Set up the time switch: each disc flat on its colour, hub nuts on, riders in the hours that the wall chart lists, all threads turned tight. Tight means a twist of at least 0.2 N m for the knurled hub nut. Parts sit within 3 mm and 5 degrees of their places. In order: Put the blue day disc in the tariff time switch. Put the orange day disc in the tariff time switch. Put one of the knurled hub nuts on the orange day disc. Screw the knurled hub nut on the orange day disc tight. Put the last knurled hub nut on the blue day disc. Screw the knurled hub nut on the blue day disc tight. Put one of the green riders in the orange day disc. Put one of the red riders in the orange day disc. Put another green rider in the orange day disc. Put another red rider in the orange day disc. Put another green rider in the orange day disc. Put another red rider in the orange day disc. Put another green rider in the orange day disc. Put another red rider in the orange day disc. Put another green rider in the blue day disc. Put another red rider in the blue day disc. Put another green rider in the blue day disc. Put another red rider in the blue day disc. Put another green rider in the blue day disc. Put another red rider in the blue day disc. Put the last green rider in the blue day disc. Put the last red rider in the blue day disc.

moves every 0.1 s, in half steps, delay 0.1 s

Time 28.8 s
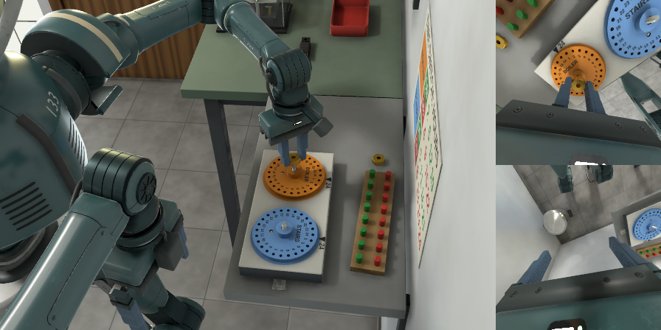C546 R452660352500600500537500593110e418619286 L501697447500600501410501456025e463643511

hold
hold
L502502501
L502504501
L500508500
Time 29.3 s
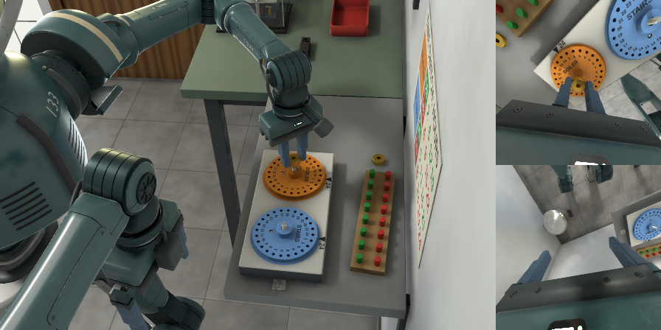C546 R452660352500600500537500593110e418618286 L501698447501600501411501455025e463643511

L500510500
L500510500
L500510500
L500512500
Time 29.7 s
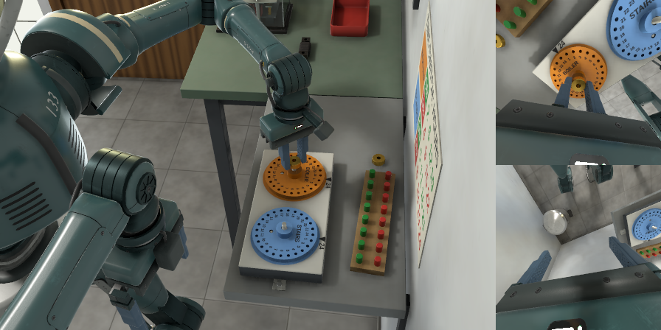C546 R452660352500600500537500593110e418618286 L501700447500600501411501455025e463644511

L500512500
hold
L500502500
hold
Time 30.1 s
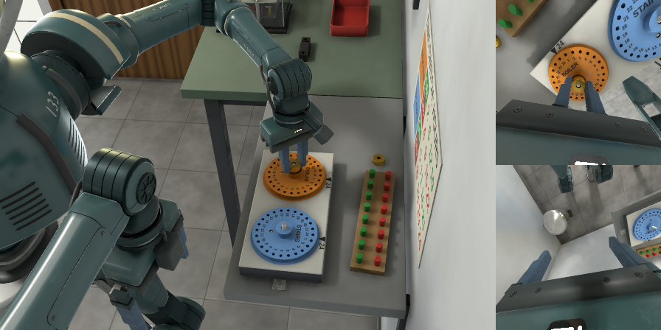C546 R452660352500600500537500593110e418619286 L501702447500600501411501455025e463644511

hold
L502500501500546500500
L502500501500590500500
L502500501500606500500
L502500501500608500500e503490499
